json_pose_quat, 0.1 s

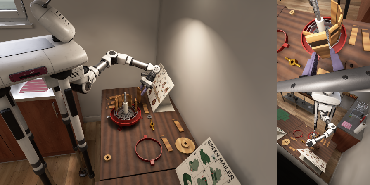R 647 -116 976, -69 1 -72, -3 100 4, 32. Base. Camera -54 -949 1730, 52 64 -57, 78 -63 2
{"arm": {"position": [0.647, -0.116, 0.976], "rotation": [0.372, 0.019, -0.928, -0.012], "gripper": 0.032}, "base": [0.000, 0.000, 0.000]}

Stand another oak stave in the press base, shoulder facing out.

{"arm": {"position": [0.618, -0.114, 0.971], "rotation": [0.384, 0.007, -0.923, 0.002], "gripper": 0.000}}
